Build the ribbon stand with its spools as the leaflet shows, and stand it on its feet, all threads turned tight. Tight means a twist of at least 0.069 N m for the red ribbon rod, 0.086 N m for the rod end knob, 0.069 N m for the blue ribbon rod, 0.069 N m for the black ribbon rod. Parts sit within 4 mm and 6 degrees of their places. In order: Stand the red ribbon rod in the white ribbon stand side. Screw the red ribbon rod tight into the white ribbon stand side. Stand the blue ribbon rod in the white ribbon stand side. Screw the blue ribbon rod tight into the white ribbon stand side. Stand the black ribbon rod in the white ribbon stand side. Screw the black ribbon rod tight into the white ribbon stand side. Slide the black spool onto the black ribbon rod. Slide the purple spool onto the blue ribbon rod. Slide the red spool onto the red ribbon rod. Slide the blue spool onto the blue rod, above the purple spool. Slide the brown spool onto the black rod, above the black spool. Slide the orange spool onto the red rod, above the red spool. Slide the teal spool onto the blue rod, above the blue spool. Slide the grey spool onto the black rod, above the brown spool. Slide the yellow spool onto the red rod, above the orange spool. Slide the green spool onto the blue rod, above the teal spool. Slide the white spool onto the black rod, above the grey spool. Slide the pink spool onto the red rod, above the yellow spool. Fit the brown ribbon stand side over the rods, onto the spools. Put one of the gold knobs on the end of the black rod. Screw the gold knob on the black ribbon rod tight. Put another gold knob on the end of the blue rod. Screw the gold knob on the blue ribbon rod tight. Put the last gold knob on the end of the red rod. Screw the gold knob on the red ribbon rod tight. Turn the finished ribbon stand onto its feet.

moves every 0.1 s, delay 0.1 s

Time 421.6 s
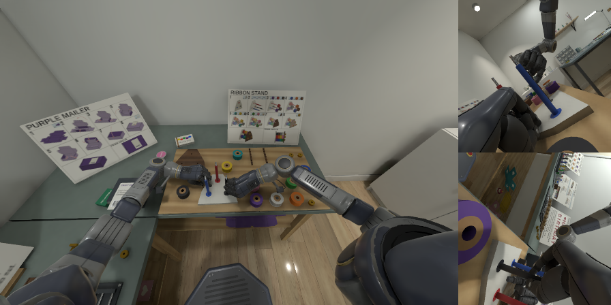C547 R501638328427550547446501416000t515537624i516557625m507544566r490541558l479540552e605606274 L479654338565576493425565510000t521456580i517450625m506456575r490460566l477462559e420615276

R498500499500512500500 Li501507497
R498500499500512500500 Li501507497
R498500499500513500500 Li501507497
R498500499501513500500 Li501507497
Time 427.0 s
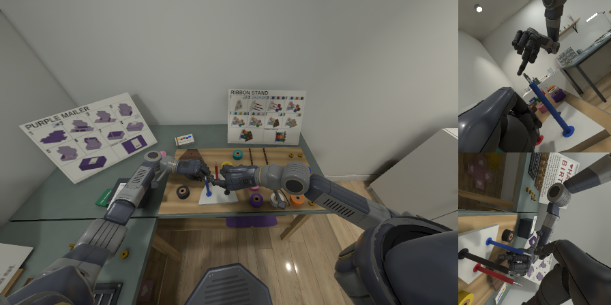C548 R501614327460550577412501453096t515488623i523603625m506604625r490540566l479540559e612599269 L479643337565576492425565509000t521456580i518452624m506456575r490460566l477462559e417615273

Ri500503499
hold
R500499499
hold
hold
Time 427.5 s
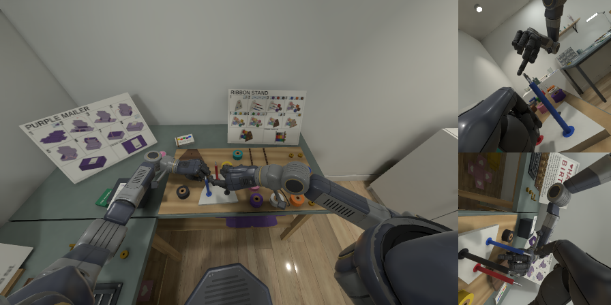C548 R501614327460550577412501453096t515488623i523604625m507606625r490540566l479540559e612599269 L479643337565576492425565509000t521456580i518452624m506456575r490460566l477462559e417615273

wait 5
R492498500494502499500t500515502i500492501m500492500 L488493495499495503500
R483496501486505498500t500518502i500488501m500488500 L475485490497489506500e480507473
R473494501478508497500t500516501m500488500 L461478485495483509500e475508461
R466493502473511496500t500506500m500488500 L451473482493479512500
